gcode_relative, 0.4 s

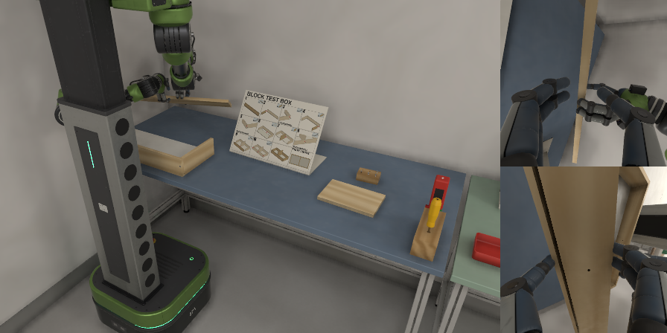R 511 133 177, -59 -18 -79, -74 -27 62, 78, tips 0 -49 145, 12 46 146, -12 46 146. L 430 161 225, 68 25 -69, 65 24 73, 39, tips 0 29 145, 12 -28 147, -12 -28 147. Base. Camera -986 -1157 905, 74 44 -50, 51 -86 -1

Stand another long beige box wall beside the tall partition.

T1 G91 G1 X0.0 Y0.0 Z0.0 A0.0 B0.0 C0.0 S63.1
T2 G91 G1 X27.0 Y9.1 Z-26.3 A0.6 B-0.8 C0.2 S39.7
